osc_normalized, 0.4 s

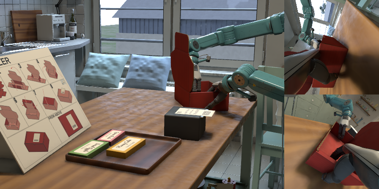R 527 -114 869, 0 -4 -100, 6 100 -4, 51, tips 16 14 124, 21 80 125, 4 80 125. L 521 93 870, 55 -18 -81, -1 97 -23, 6, tips 13 -32 124, 21 -53 125, 4 -54 125. Base. Camera 873 1628 1253, -6 -98 -21, -100 7 0

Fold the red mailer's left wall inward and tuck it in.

[0.000, 0.000, 0.000, 0.000, 0.000, 0.000, 0.01, -0.007, 0.003, -0.002, 0.000, 0.000, 0.000, 0.002, -0.006, 0.000, -0.002, -0.004, 0.109, 0.000, 0.000, 0.000, 0.75, -0.008, 0.041, 0.007, 0.001, -0.029, 0.008, -0.002, -0.028, 0.003, 0.000, 0.000, 0.000]
